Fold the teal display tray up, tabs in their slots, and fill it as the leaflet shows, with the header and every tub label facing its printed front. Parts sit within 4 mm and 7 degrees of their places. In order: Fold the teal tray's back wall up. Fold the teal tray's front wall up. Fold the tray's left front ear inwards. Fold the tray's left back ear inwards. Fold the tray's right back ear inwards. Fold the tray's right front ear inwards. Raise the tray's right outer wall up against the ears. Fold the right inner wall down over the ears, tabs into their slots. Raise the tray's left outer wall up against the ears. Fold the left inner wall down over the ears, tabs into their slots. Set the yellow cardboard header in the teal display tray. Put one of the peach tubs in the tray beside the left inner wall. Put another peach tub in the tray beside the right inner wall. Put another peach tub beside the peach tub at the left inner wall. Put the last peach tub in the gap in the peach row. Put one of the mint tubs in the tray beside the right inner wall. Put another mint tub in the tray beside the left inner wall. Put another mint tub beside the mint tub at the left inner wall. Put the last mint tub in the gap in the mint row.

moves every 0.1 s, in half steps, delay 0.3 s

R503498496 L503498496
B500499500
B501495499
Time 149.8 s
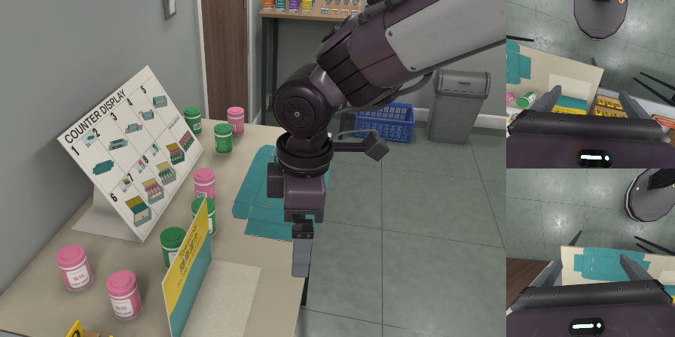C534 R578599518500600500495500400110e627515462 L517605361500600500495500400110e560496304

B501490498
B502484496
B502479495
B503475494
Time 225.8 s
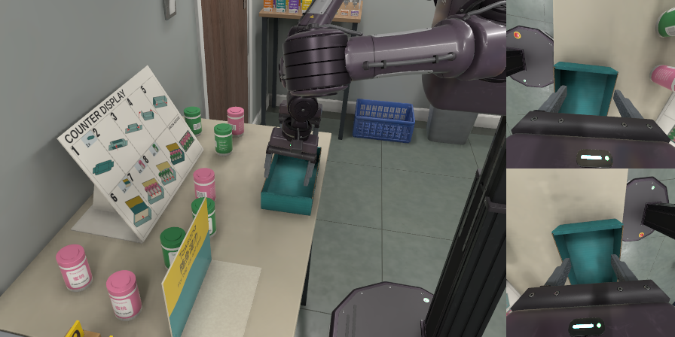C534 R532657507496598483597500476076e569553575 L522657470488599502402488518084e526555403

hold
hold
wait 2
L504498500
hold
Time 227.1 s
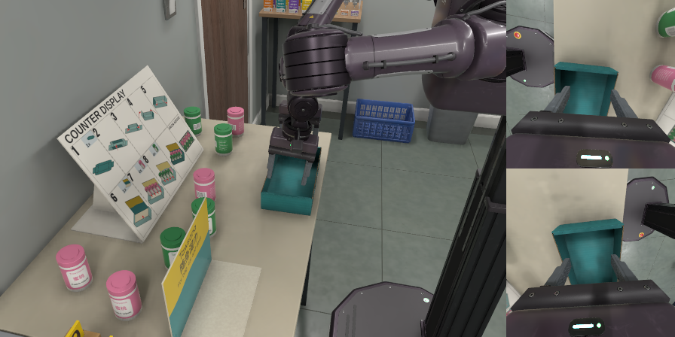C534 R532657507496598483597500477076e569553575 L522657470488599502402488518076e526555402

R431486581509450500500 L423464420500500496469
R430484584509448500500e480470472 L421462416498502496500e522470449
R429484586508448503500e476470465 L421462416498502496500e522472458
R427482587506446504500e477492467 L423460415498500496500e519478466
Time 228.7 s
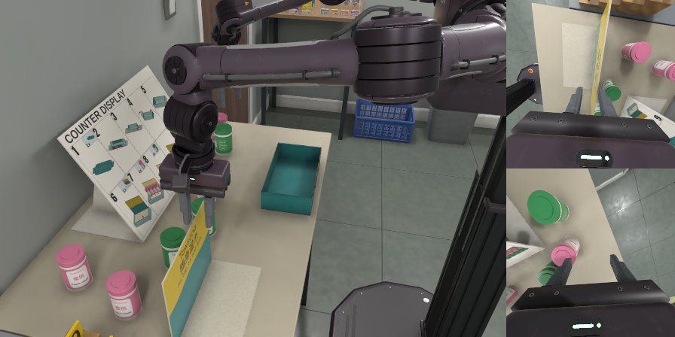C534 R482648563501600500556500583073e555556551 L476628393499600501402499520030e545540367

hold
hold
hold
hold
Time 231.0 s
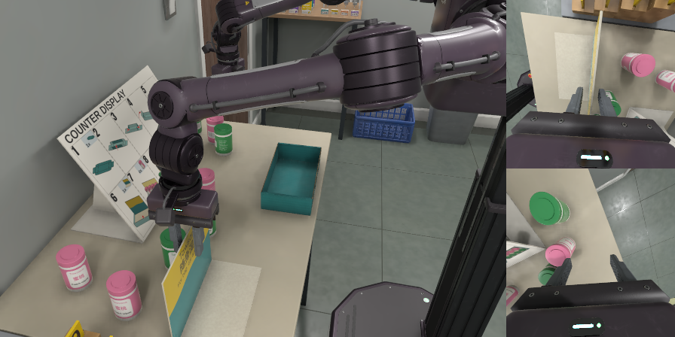C534 R482648564500600500556500583073e555556551 L472641392500600500402500522014e540545373

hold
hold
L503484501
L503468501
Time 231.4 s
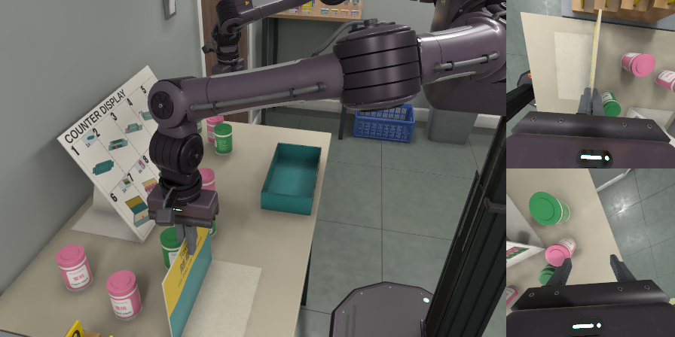C534 R482648563500600500556500583073e555556551 L472641392500600500402500522002e540545373

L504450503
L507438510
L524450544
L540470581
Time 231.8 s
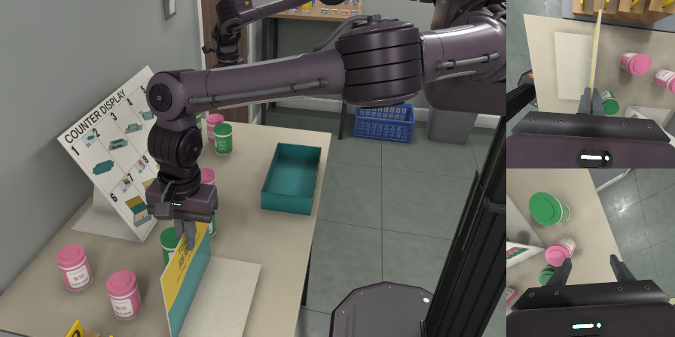C534 R482648563500600500556500583073e555556551 L471635392500600500402500522002e541543372

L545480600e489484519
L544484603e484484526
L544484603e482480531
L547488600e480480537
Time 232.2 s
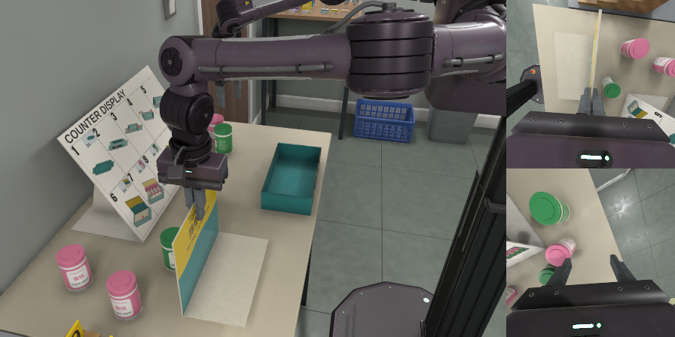C534 R482648563500600500556500583073e555556551 L478627406500600499402500522002e541539372

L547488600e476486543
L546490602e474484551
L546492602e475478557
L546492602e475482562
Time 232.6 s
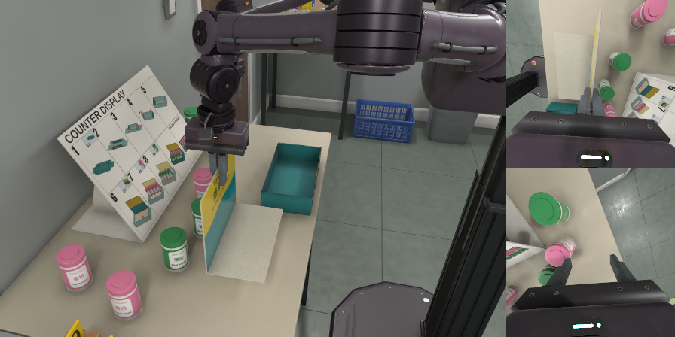C534 R482648563500600500556500583073e555556551 L487624429500600499402500522002e538535378

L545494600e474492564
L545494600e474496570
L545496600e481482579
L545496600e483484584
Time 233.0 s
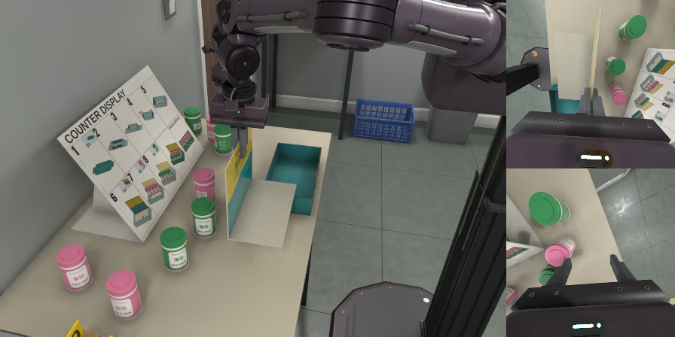C534 R482648564500600500556500583073e555556550 L496623451500600499402500522002e533531390

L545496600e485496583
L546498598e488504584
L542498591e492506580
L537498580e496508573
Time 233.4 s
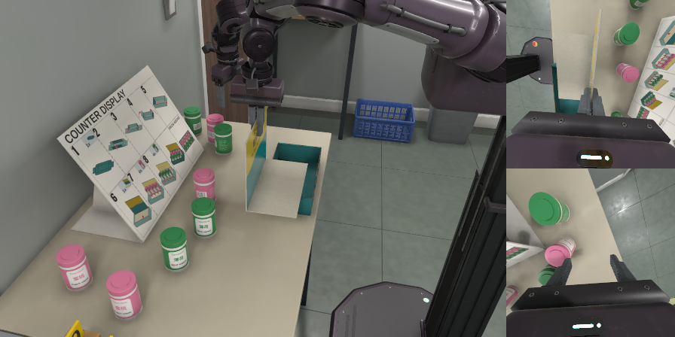C534 R482648564500600500556500583073e555556551 L506623473500600499402500522002e529528407

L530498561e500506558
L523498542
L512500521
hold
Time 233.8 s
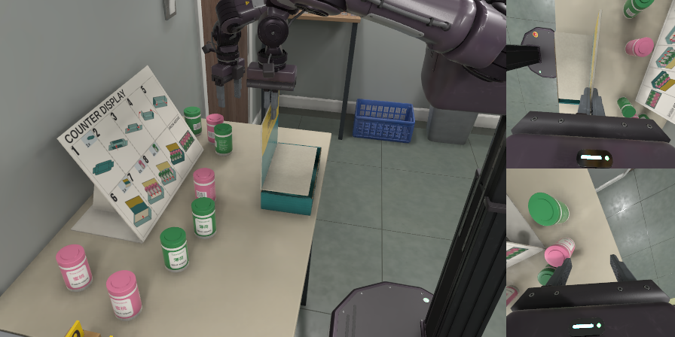C534 R482648564500600500556500583073e555556551 L513622491500600499402500522002e529529422

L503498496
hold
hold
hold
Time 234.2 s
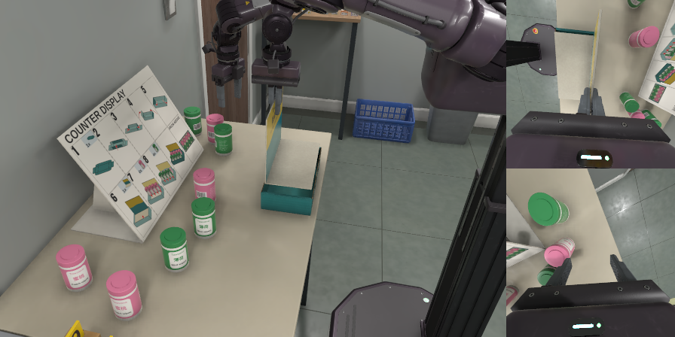C534 R482648564500600500556500583073e555556551 L515623494500600500402500522002e529529425

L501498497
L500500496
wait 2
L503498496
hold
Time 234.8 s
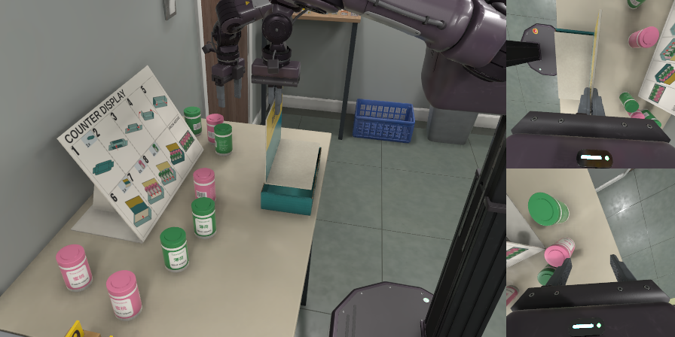C534 R482648564500600500556500583073e555556551 L515623494500600500402500522002e529529424

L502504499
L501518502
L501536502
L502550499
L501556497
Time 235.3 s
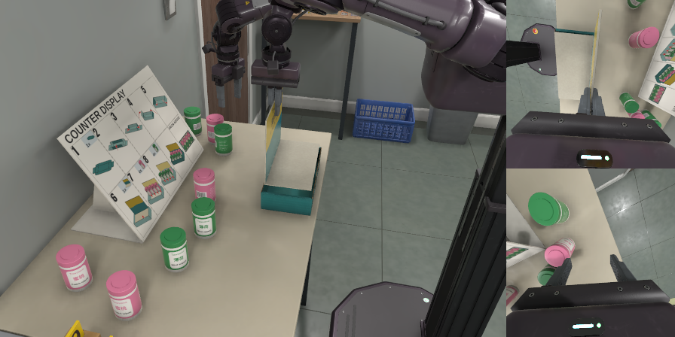C534 R482648564500600500556500583073e555556551 L515625494500600500402500522002e528530425

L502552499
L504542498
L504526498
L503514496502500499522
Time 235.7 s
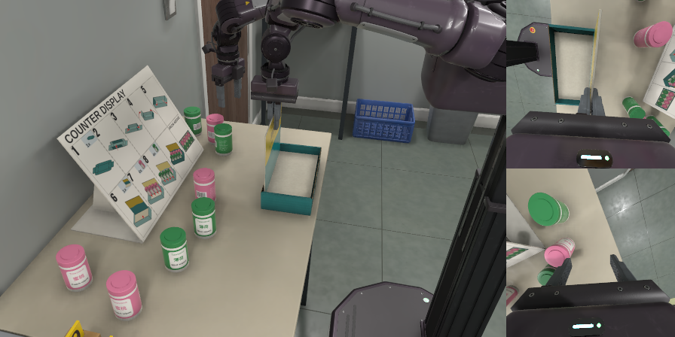C534 R482648564500600500556500583073e555556551 L514636494500600499402500522002e527537427

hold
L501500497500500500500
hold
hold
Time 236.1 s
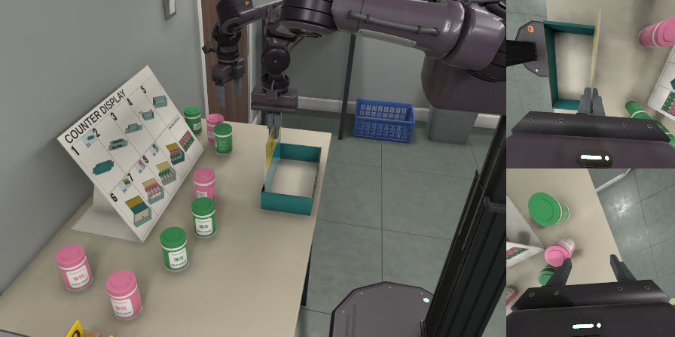C534 R482648564500600500556500583073e555556551 L514640494500600500402500522002e526540427

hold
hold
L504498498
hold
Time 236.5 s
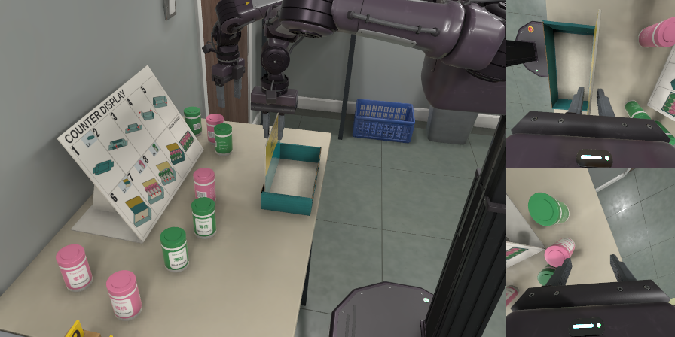C534 R482648564500600500556500583073e555556551 L514640494500600500402500522024e527540427

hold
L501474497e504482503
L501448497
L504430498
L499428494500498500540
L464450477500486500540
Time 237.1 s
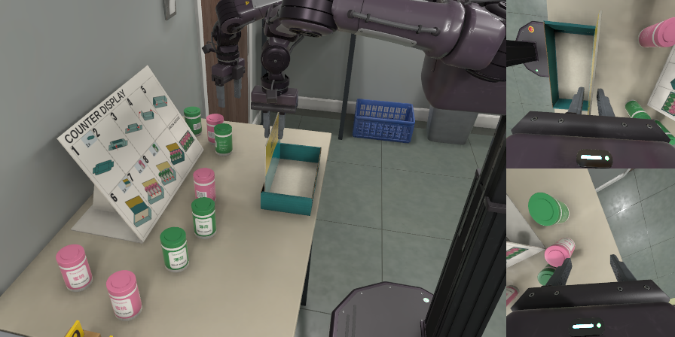C534 R482648564500600500556500583073e555555551 L514637494500600500402500522024e527536426

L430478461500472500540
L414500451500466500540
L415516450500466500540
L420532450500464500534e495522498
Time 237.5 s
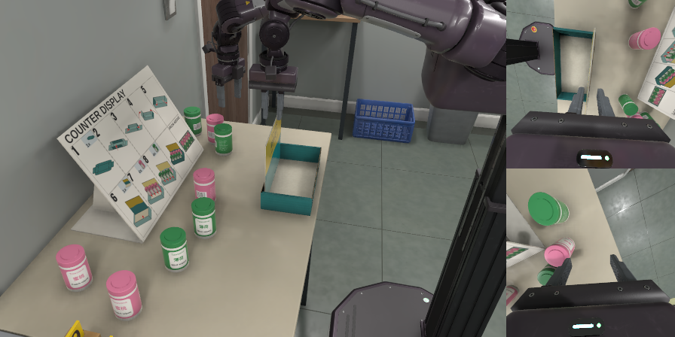C534 R483648564500600500556500583073e555556550 L509625491500600500401500514024e528532422

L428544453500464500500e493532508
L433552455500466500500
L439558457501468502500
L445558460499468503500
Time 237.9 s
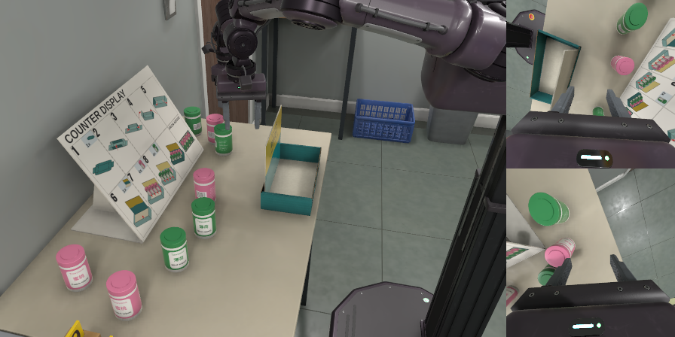C534 R482648564500600500556500583073e555556551 L490630481501600500401501487074e527536420

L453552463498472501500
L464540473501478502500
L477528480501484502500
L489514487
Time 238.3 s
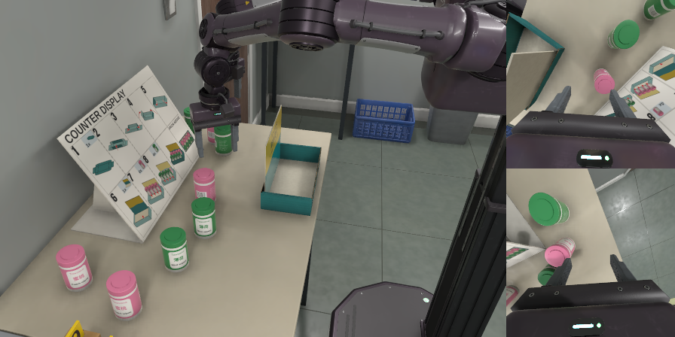C534 R482648564500600500556500583073e555555551 L477642472501600500407500463074e525546422

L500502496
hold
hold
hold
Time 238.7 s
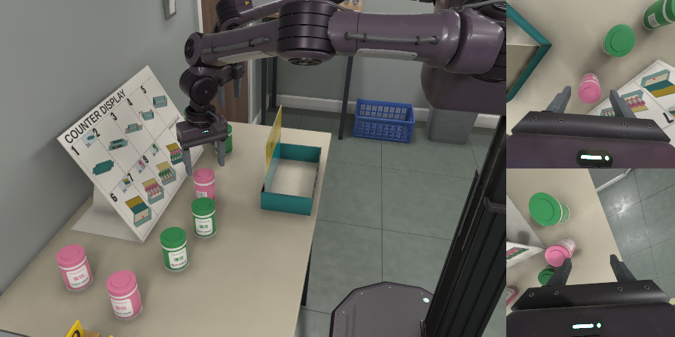C534 R482648564500600500556500583073e555555551 L471648468500600500411500455074e525550423

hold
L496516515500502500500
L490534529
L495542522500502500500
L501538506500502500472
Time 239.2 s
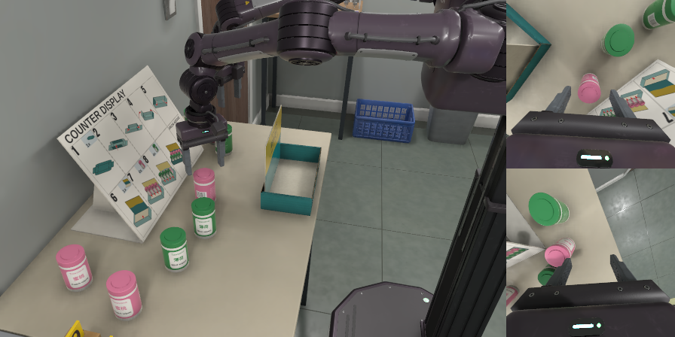C534 R482648564500600500556500583073e555555551 L471648469500600500411500455074e525551425

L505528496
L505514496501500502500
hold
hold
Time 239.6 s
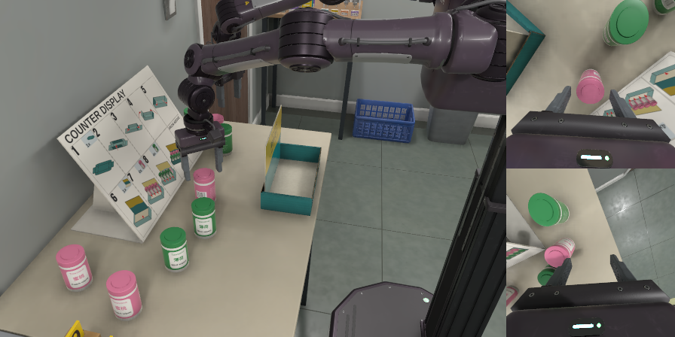C534 R482648564500600500556500583073e555555551 L470657473501600500410501457074e526558432

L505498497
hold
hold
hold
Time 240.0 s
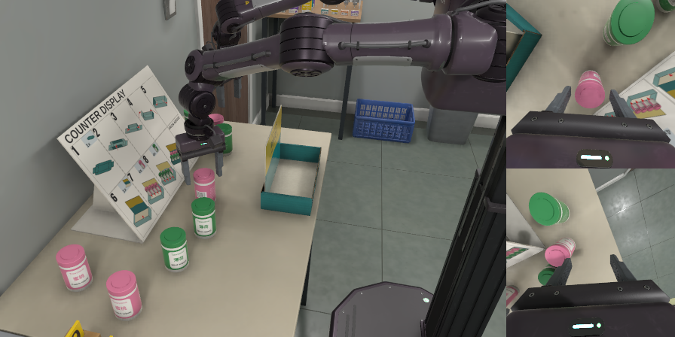C534 R482648564500600500556500583073e555555551 L470658473500600500410500457071e526558432

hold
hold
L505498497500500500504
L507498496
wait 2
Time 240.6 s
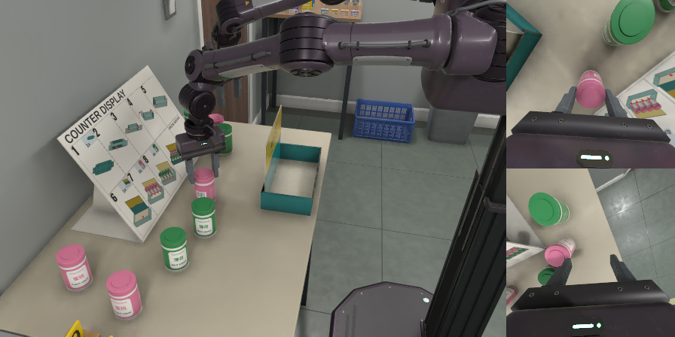C534 R482648564500600500556500583073e555555551 L470658473500600500410500457053e526558432

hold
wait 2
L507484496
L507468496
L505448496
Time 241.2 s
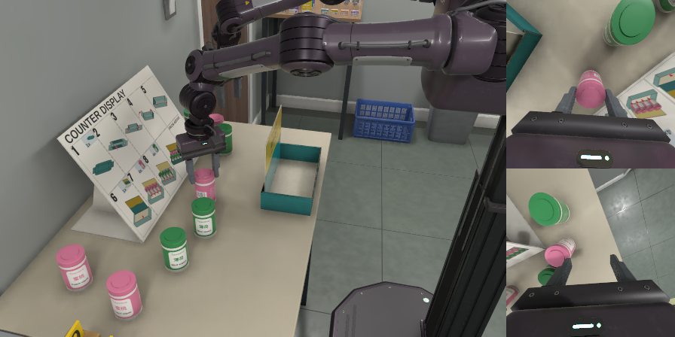C534 R482648564500600500556500583073e555555551 L470658473500600500410500457053e526558431

L506440495500504500500
L522456482500532500500e499458476
L539480470500562500500
L547492464500574500500
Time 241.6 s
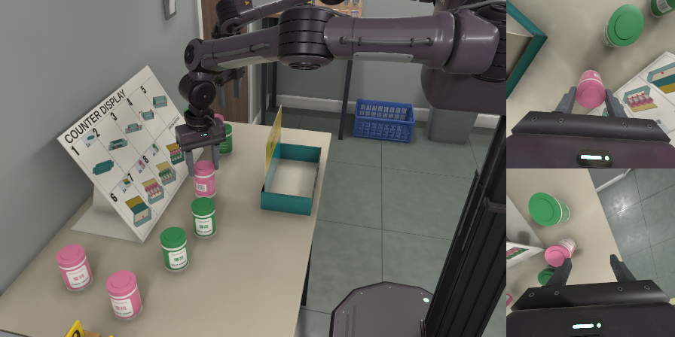C534 R482648564500600500556500583073e555555551 L470649472500600500409500458053e525552427

L549492463499576498500
L551492464499576498500e503482452
L553492463500576500500e505484451
L555492462500576500500e508490447
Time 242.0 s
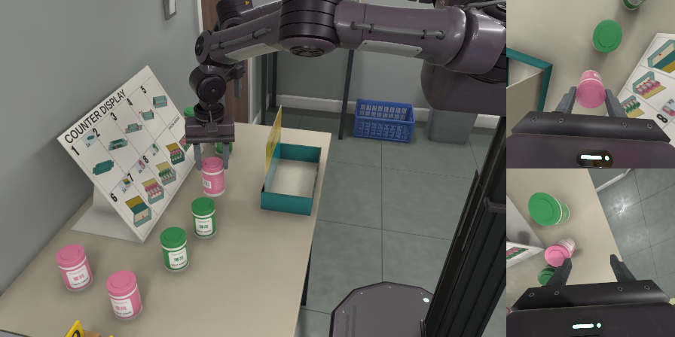C534 R482648564500600500556500583073e555556551 L479646466500600500400500509053e525542416

L558490463500576500500e510490448
L564490462500576500500e512494447
L571490463500578500500e515492448
L580490467500578500500
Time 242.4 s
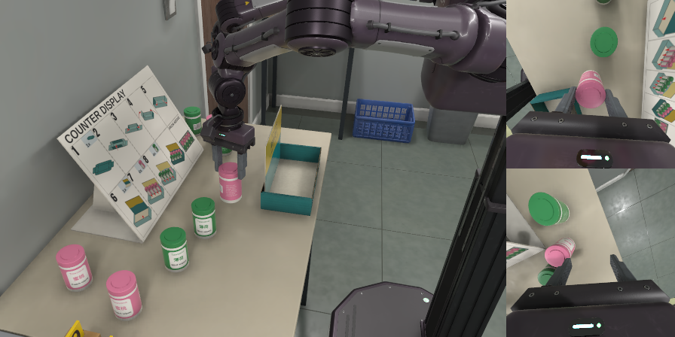C534 R482648564500600500556500583073e555556551 L491644457500600500421500562053e528539402

L585488478500576500500
L585486510499572498500
L578486546499568498500
L551488573500558500500
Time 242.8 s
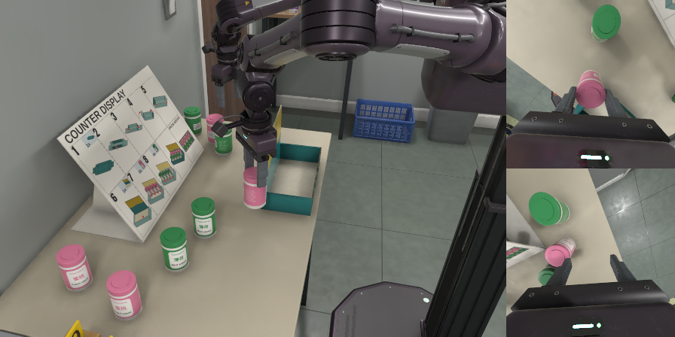C534 R482648564500600500556500583073e555556551 L507642451499600500469499595053e532535390

L524490582500546500500e482488578
L508492570500530500500
L502494550500518500500
L503496523
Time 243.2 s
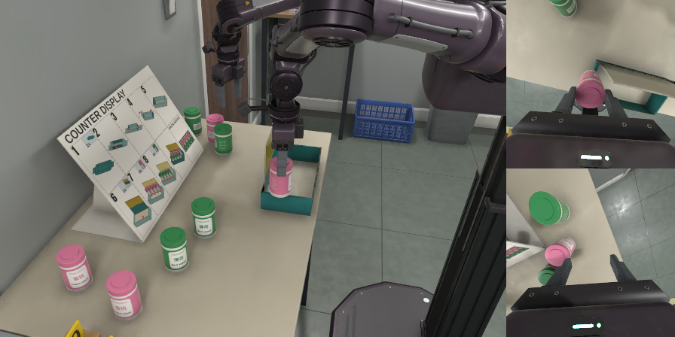C534 R483648564500600500556500583073e555556550 L518640464500600500513500599053e529532401

L504496503500502500500
hold
hold
hold
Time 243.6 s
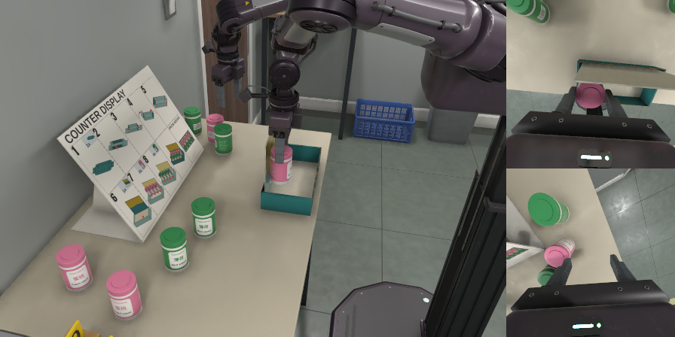C534 R482648564500600500556500583073e555556551 L518640471500600500522500598053e528532407

hold
L501500502
L499500503
hold
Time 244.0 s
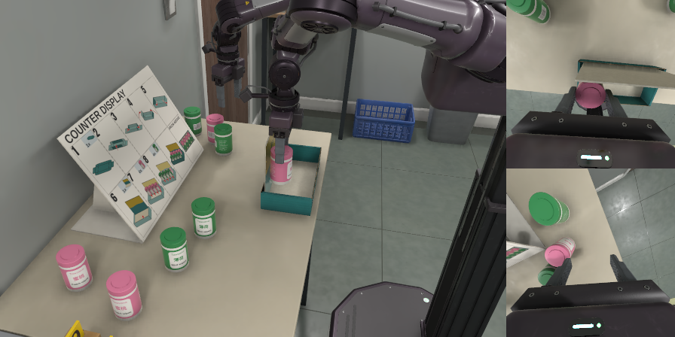C534 R482648564500600500556500583073e555556551 L518640470500600500522500598053e528532407

hold
hold
L501538497
L499574498
L499576498
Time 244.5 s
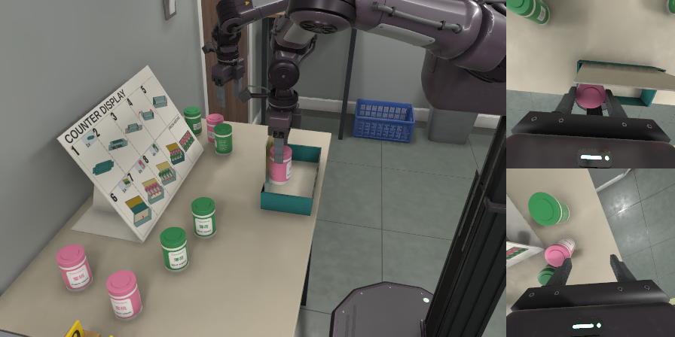C534 R482648564500600500556500583073e555556551 L518640471500600500522500598053e528532408

L498554501
L502534499
L504518498501500502511
L504506498
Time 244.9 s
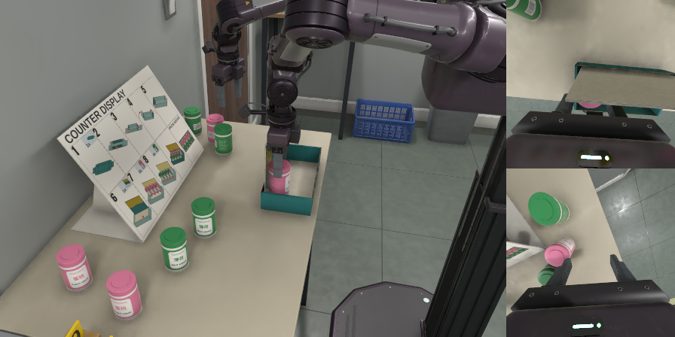C534 R482648564500600500556500583073e555556551 L517653471500600499522501598053e526541411

hold
hold
hold
hold
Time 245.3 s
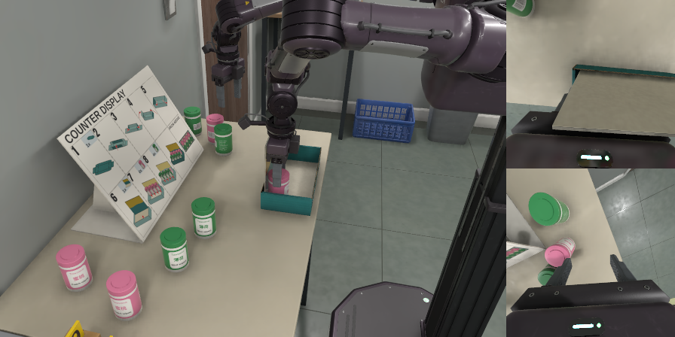C534 R482648564500600500556500583073e555556551 L517657471500600500522500598053e526543412

L502498499
hold
hold
L502500499
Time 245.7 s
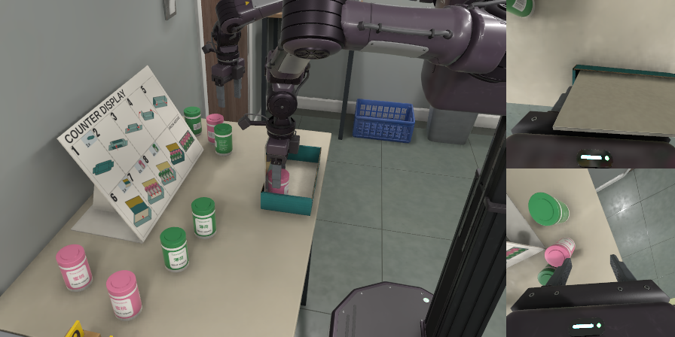C534 R482648564500600500556500583073e555556551 L517657471500600500522500598064e526543412

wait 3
L504478498e502486499
L504458498e505472496
L504444500e506466490
L510434497e509464487
